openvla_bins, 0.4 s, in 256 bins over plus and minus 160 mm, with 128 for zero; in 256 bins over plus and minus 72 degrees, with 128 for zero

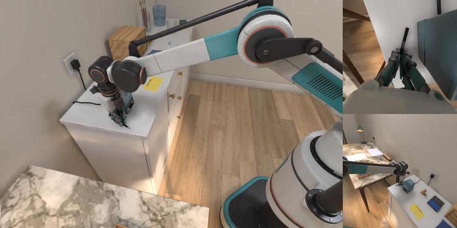R -226 26 781, 1 69 72, 61 -58 55, 7. Camera 597, -1 -70 -72

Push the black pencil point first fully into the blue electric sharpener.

128 110 112 132 124 133 1
